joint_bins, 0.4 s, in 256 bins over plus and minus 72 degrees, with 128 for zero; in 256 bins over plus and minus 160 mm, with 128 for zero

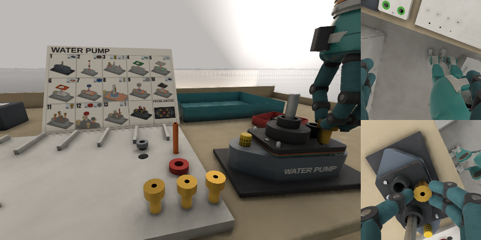R joints 48 115 -38 135 108 -75 -96, 283 -372 115, -1 0 -100, -73 68 1, 20, tips 0 -18 145, 12 19 146, -12 19 145. L joints 138 85 -83 101 -51 114 -37, 344 276 398, 0 0 -100, 0 -100 0, 126, tips 0 75 145, 12 -74 147, -12 -74 147. Torso joints 474. Base. Head -29 18. Camera 190 -45 189, 83 -45 -31, -48 -88 0

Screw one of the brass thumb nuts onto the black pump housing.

129 127 127 128 128 128 59 37 128 128 128 128 128 128 128 127 128 128 128 128 128 128 128 128 255 128 128 128 128 128 128 128 128 128 128 128 128 128 128 128
